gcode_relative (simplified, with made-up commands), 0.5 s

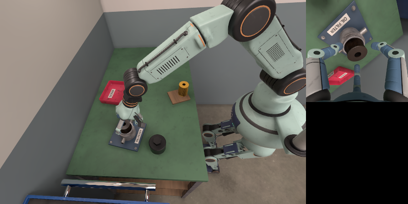R 595 233 109, 32 12 -94, 88 32 35, 78, tips 0 -46 146, 41 23 146, -41 24 146. Base. Camera 371 524 671, 17 -60 -78, -98 -19 -6

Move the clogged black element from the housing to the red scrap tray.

G91 G1 X0.1 Y-0.1 Z-7.6 A0.0 B0.0 C0.0 S73.1
M100 (thumb) 0.0 3.1 0.6
M100 (index) -2.5 -1.4 0.7
M100 (middle) 1.9 -1.3 0.7
